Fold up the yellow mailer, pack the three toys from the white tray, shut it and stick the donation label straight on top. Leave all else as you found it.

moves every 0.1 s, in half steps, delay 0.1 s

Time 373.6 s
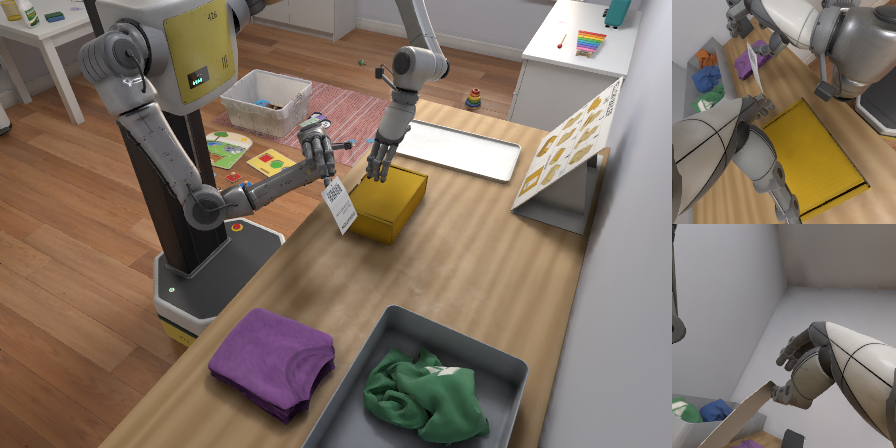C542 R496656462518529406492405469033t514525634i526574635m507574635r489544571e416691477 L535670506513596524547473584104t506539615i525358612m506357612r489357608e526573586

B501501500
B501503500
B501504500
B501506500
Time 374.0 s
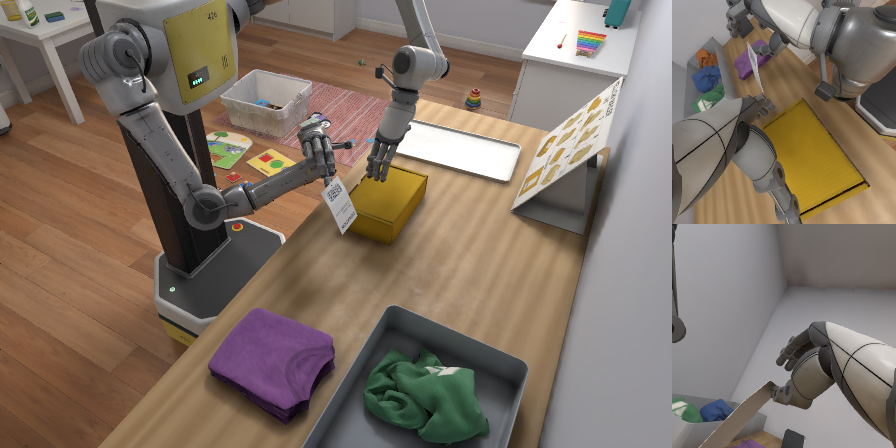C542 R497656462518529406492405469033t514525634i526574635m507574635r489544571e417691477 L535670506513596524547472584104t506539615i525358612m506357612r489357608e526573586

Rt500501500 B501507500
B501508500
B501508500
B502509500
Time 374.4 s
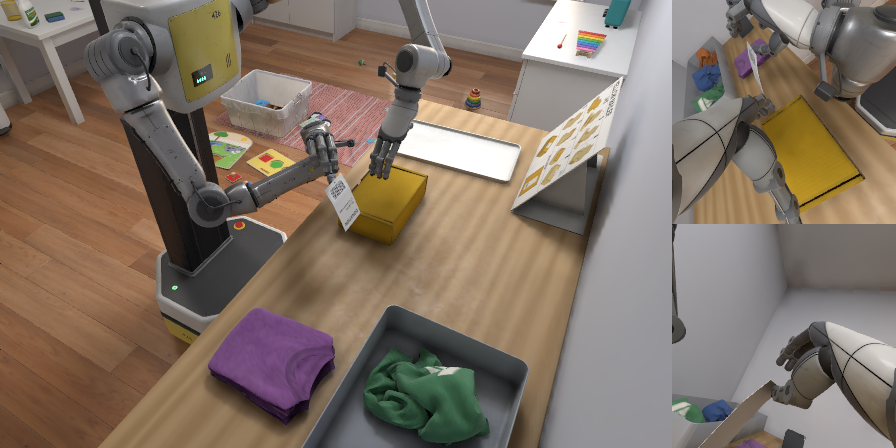C542 R499656465518529406492405469032t514526634i526574635m507574635r489544571e419691480 L537670509513596524547473584104t506539615i525358612m506357612r489357608e528573589

B502510500
B502511500
B502511500
B502511500
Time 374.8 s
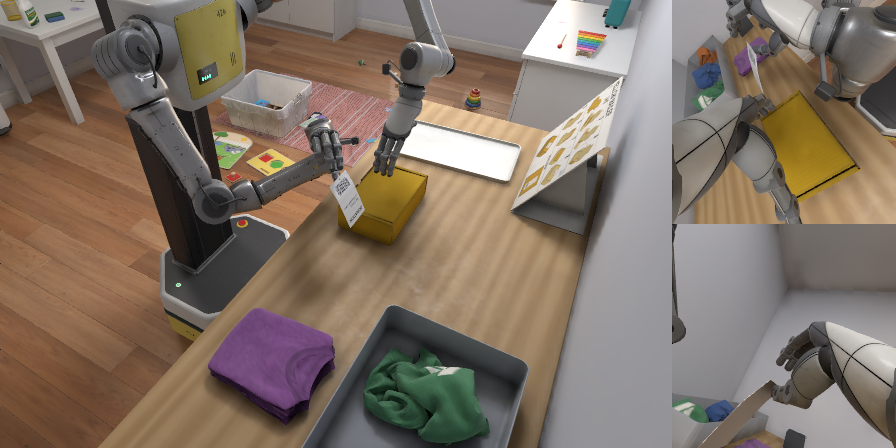C542 R502656468518529406492405469032t515526634i526574635m507574635r489544571e422691484 L540670512513596524547473584104t506539615i525358612m506357612r489357608e531573593

B502511500
B501510500
Rt500499500 B501509500
B502509500
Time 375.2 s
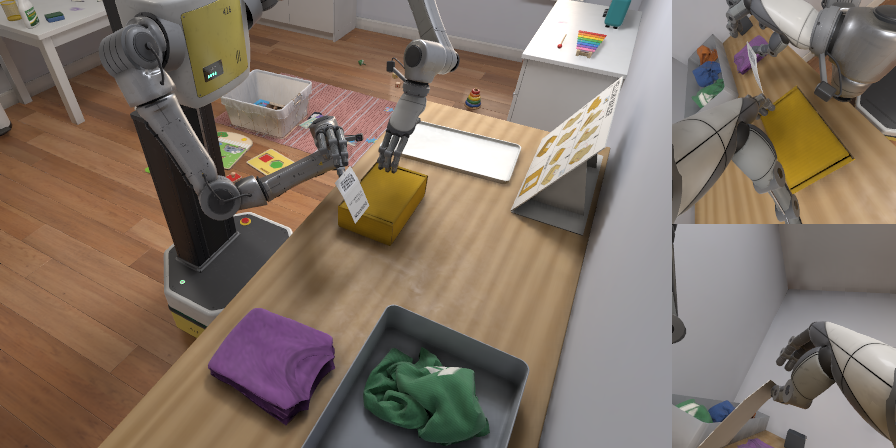C542 R504656472518529406492405469032t514526634i526574635m507574635r489544571e424691487 L543670516513596524547473584104t506539615i525358612m506357612r489357608e534573596

B502508500
B501507500
B501506501
B501505500
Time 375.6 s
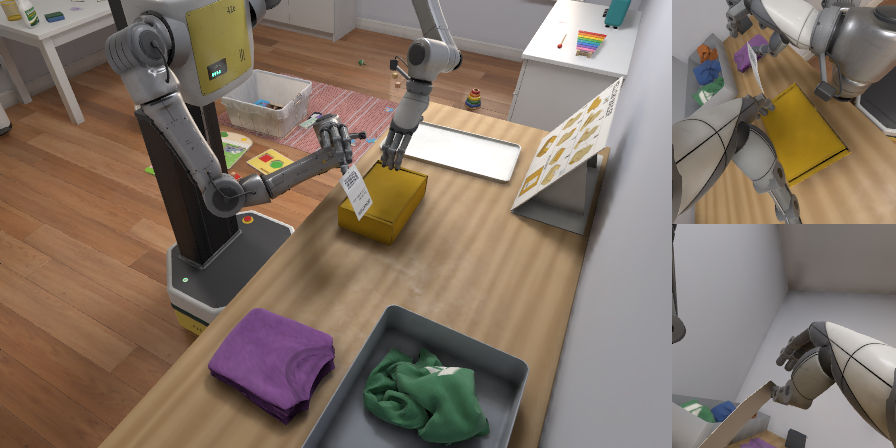C542 R506656474518529406492405469033t514525634i526574635m507574635r489544571e426691489 L545670518513596524547473584104t506539615i525358612m506357612r489357608e535573598

B500504500
hold
Rt500501500
B501501500
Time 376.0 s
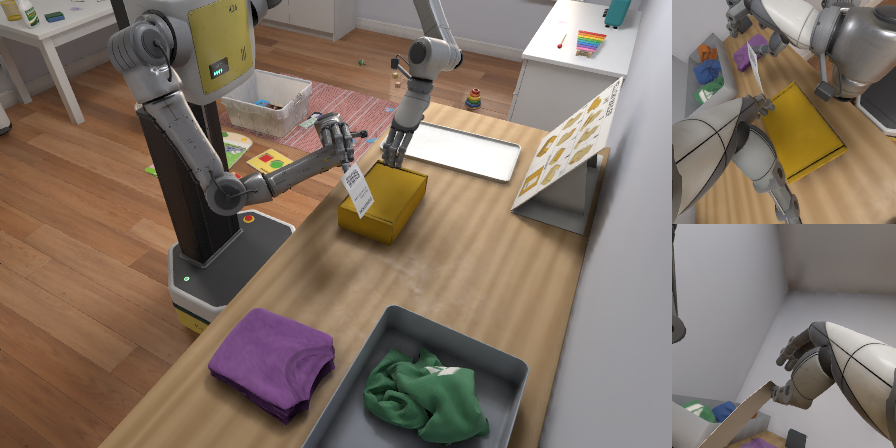C542 R507656475518529406492405469033t514525634i526574635m507574635r489544571e427691491 L545670519513596524547473584104t506539615i525358612m506357612r489357608e536573600

B501502500
B501503500
B501505500
B501506500
